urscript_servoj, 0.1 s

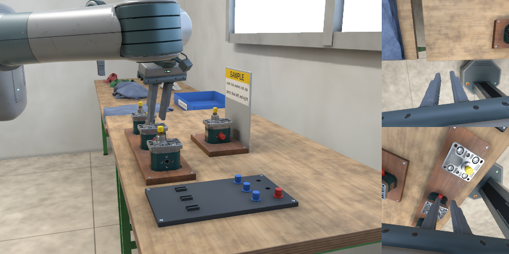R joints 93 41 -90 119 103 -73 -31, 493 -91 139, -10 33 -94, -95 -30 0, 28. L joints 107 91 -85 127 -77 107 -136, 368 503 212, 0 0 -100, 11 -99 0, 25. Torso joints 721. Base. Camera 310 -1114 368, 26 93 -25, 96 -27 -1
servoj([1.6314, 0.7232, -1.5685, 2.0795, 1.8042, -1.2827, -0.5479]) # right
rq_move(199) # right
servoj([1.8681, 1.5941, -1.4911, 2.2101, -1.3515, 1.8735, -2.3786]) # left
rq_move(205) # left
set_torso([0.721])
set_base([0.000, 0.000, 0.0000])

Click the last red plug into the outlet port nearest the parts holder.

servoj([1.7024, 0.7184, -1.5621, 2.0225, 1.8646, -1.4472, -0.7800]) # right
servoj([1.8690, 1.5926, -1.4905, 2.2100, -1.3505, 1.8742, -2.3771]) # left
set_base([0.000, 0.000, -0.0001])
